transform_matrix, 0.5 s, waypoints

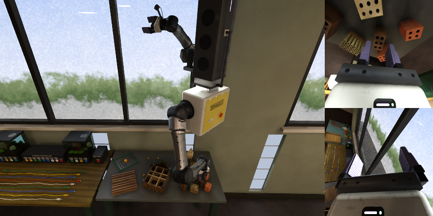R 399 175 1212, 90 44 -1, 36 -72 59, 94. L -79 40 98, 1 0 -100, -41 -91 0, 38. Base. Camera -566 891 1189, 67 -59 -44, -66 -75 0
right matrix: -0.253 0.364 0.896 0.399 0.537 -0.718 0.443 0.175 0.805 0.593 -0.014 1.212; gripper: 0.094
left matrix: 0.913 -0.409 0.006 -0.079 -0.409 -0.913 0.002 0.040 0.005 -0.005 -1.000 0.098; gripper: 0.038
base: 0.000 0.000 0.000

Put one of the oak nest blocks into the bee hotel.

right matrix: -0.253 0.364 0.896 0.400 0.536 -0.718 0.443 0.175 0.805 0.593 -0.013 1.212
left matrix: 0.911 -0.412 -0.001 -0.078 -0.412 -0.911 0.004 0.041 -0.003 -0.003 -1.000 0.061
